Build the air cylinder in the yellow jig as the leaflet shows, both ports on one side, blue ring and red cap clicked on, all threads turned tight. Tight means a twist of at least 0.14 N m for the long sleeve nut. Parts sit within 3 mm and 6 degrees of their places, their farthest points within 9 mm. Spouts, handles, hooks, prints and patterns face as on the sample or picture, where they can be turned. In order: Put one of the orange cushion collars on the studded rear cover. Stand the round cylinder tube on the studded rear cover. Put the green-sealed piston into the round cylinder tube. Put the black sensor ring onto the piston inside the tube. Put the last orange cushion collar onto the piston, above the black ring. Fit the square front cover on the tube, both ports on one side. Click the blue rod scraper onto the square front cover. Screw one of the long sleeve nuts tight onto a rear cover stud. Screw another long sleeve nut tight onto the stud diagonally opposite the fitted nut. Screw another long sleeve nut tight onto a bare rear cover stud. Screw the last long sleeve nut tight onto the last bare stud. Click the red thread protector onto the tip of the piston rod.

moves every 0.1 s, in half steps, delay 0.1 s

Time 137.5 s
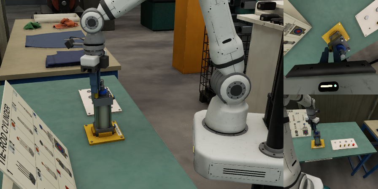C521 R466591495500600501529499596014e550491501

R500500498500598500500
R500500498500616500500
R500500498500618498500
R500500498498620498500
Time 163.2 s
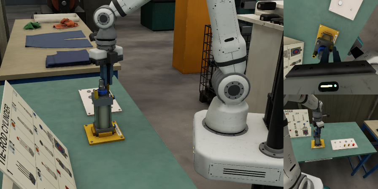C521 R474591509499600500586501550012e558489505

R500504502500624498500
R500504502500624498500
R500504502500624500500
R500504502500624498500
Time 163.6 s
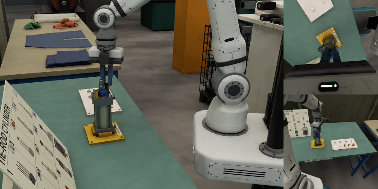C521 R474591509499600500595501468012e558489505

R500504502500624498500
R500504502500624498500
R500504502500624500500
R500504502500624500500
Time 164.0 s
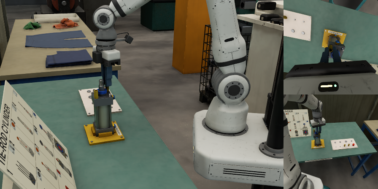C521 R474591509500600501539501408012e557489505

R500504502498624498500
R500504502498624498500
R500504502500624498500
R500504502500624498500
